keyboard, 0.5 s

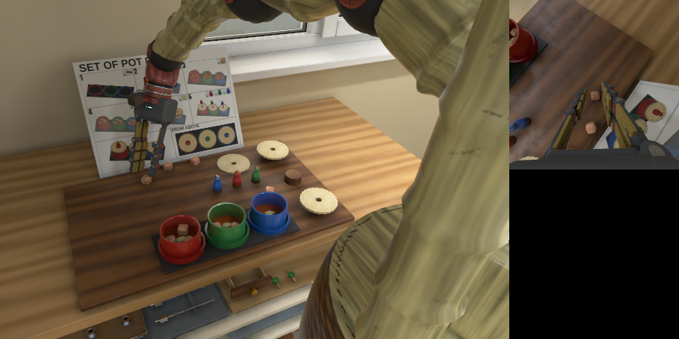R -244 585 785, -18 90 -39, -90 0 43, 33. Base. Camera 651, 3 59 80, 100 -6 0

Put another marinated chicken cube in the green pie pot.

> a1 f4 w2 q5
